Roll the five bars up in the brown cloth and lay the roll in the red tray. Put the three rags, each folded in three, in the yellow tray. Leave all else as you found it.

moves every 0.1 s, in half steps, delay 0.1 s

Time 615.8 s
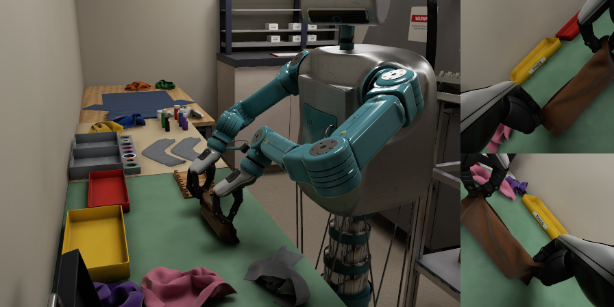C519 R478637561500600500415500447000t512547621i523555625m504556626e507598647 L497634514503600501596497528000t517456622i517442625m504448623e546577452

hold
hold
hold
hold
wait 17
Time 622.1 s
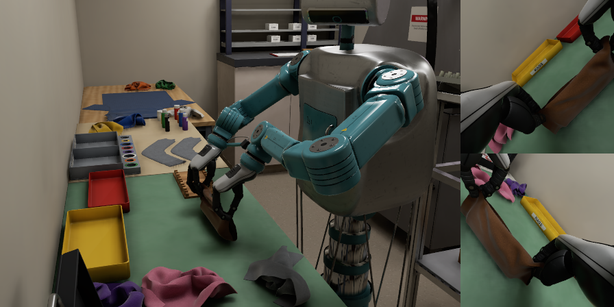C519 R479634561500600500415500447000t512547621i523555625m504556626e506597647 L497631514503600501596497528000t517456622i517442625m504448623e546576452

R502494500 L502492500
hold
R500496502
hold
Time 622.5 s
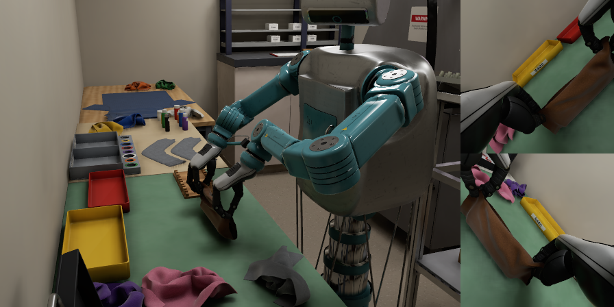C519 R479633561500600500415500447000t512547621i523555625m504556626e506597647 L498630514503600501596497528000t517456622i517442625m504448623e546575451

hold
hold
hold
hold
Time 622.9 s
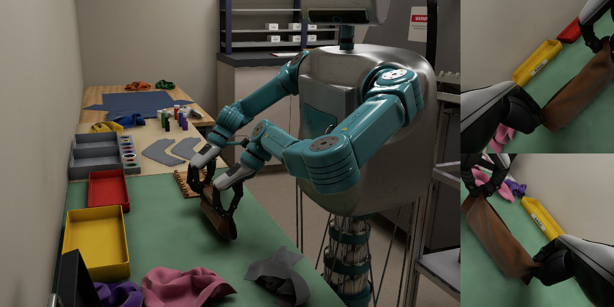C519 R479633561500600500415500447000t512547621i523555625m504556626e506597647 L497630514503600501596497528000t517456622i517442625m504448623e546575452

hold
hold
hold
hold
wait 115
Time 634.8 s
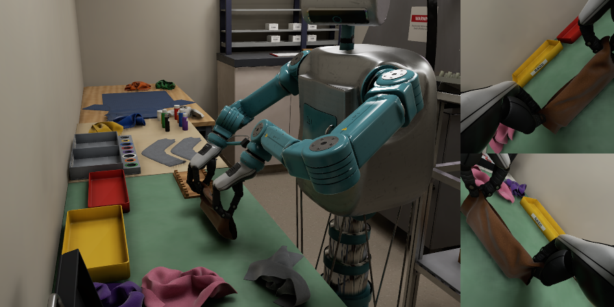C519 R479633561500600500415500447000t512547621i523555625m504556626e506597647 L497630514503600501596497528000t517456622i517442625m504448623e546575452

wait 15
R500494500500502500500 L500494500
R500490500 L498492499
R498482500500502500500 L495488497500502500500
R496476501500502500500 L493482498500504500500
R496472499500504500500e486486495 L491478496500504500500e497480497
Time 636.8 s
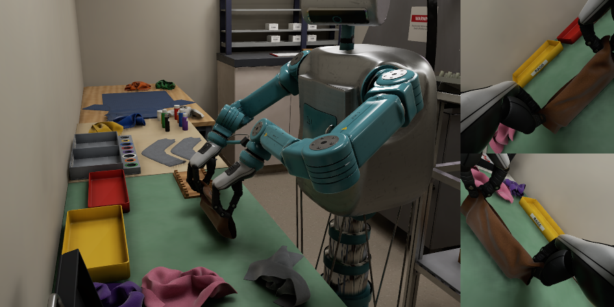C519 R478632561500600500415500448000t512547621i523555625m504556626e506597646 L497629514503600501596497528000t517456622i517442625m504448623e546575451

R496470499500504500500 L489478496500504500500e497480495
R493470498500504500500 L485480495500504500500e497484497
R489472496500504500500 L483480496500504500500e497486497
R481476496500504500500 L476482493e497486497
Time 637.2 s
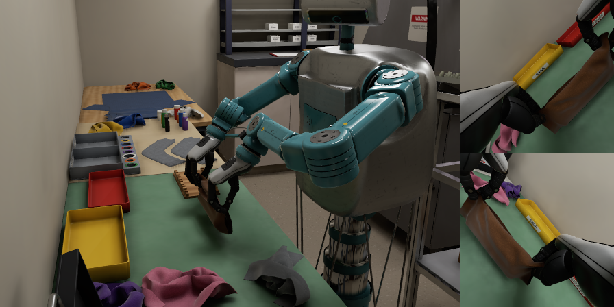C519 R477626561500600500413500450000t512547621i523555625m504556626e503594645 L494625513503600501597496525000t517456622i517442625m504448623e545571451

R474480494500504500500 L471484491500504500500
R467484491 L465486490
R465488490500502500500 L460488489500502502500
R465488490500504500500 L458490489500502502500
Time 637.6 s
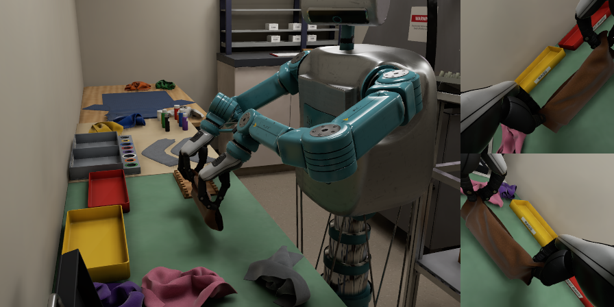C519 R472623559500600500412500453000t512547621i523555625m504556626e501592642 L488622511504600500597496522000t517456622i517442625m504448623e544569451

R465488490 L458490487500504500500
R463488490498502500500 L460488487
R463488490498502500500 L458488487500502502500
R465490492 L458488489500502502500e489486507
